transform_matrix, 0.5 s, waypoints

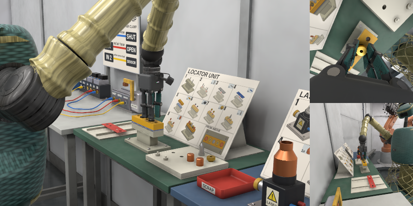R 651 2 135, 0 1 -100, -99 -17 0, 24. Camera -411 -1201 520, 65 73 -21, 74 -67 0
matrix: 0.167 -0.986 0.000 0.651 -0.986 -0.167 0.006 0.002 -0.006 -0.001 -1.000 0.135; gripper: 0.024

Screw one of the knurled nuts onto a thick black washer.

matrix: -0.582 -0.813 -0.010 0.650 -0.813 0.582 -0.002 0.002 0.007 0.007 -1.000 0.131; gripper: 0.014
